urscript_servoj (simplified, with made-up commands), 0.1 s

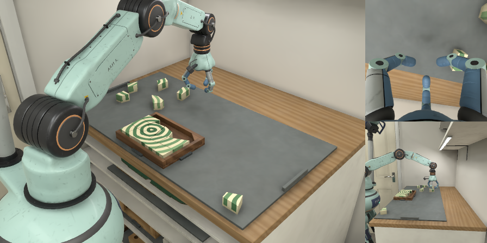R joints -15 55 55 -1 65 -62, 641 174 955, 1 0 -100, 22 97 0, 46, tips 0 -31 132, 27 15 132, -26 16 133. Torso joints 313. Base. Camera -274 -714 1592, 58 63 -52, 73 -69 -3
servoj([-0.2630, 0.9639, 0.9567, -0.0254, 1.1326, -1.0734])
rq_move(173)
set_thumb([0.000, -0.031, 0.132])
set_index([0.027, 0.015, 0.132])
set_middle([-0.026, 0.016, 0.133])
set_torso([0.313])
set_base([0.000, 0.000, 0.0000])

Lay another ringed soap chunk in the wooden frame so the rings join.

servoj([-0.2622, 0.9633, 0.9577, -0.0247, 1.1321, -1.0744])
set_base([0.000, 0.031, 0.0000])
